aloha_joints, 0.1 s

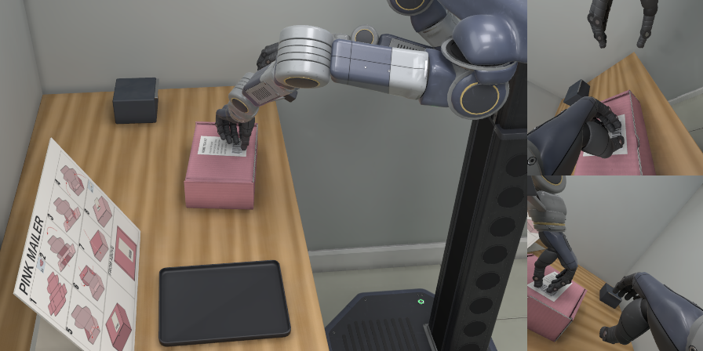R joints 15 -39 12 138 37 -32 -30, 368 -282 187, 57 -8 -82, 81 -11 58, 65, tips 15 7 125, 21 86 126, 4 87 125, -12 87 122, -27 89 109. L joints -7 97 -135 72 -32 15 140, 460 -148 97, -1 -3 -100, -21 98 -3, 13, tips 15 -33 124, 21 -61 125, 4 -61 125, -13 -61 122, -27 -63 109. Torso joints 623. Base. Camera 558 1268 1080, -8 -79 -61, -99 10 1
[-0.115, 1.698, -2.358, 1.254, -0.564, 0.265, 2.451, 0.13, 0.015, -0.033, 0.124, 0.021, -0.061, 0.125, 0.004, -0.061, 0.125, -0.013, -0.061, 0.122, -0.027, -0.063, 0.109, 0.268, -0.673, 0.208, 2.405, 0.639, -0.550, -0.530, 0.68, 0.015, 0.007, 0.125, 0.021, 0.086, 0.126, 0.004, 0.087, 0.125, -0.012, 0.087, 0.122, -0.027, 0.089, 0.109, 0.623, 0.000, 0.000, 0.000]

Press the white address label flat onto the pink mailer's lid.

[-0.121, 1.673, -2.359, 1.234, -0.566, 0.263, 2.440, 0.13, 0.015, -0.033, 0.124, 0.021, -0.061, 0.125, 0.004, -0.061, 0.125, -0.013, -0.061, 0.122, -0.027, -0.063, 0.109, 0.267, -0.672, 0.209, 2.403, 0.641, -0.550, -0.530, 0.68, 0.015, 0.006, 0.125, 0.021, 0.087, 0.126, 0.004, 0.087, 0.125, -0.012, 0.087, 0.122, -0.027, 0.089, 0.109, 0.623, 0.000, 0.000, 0.000]
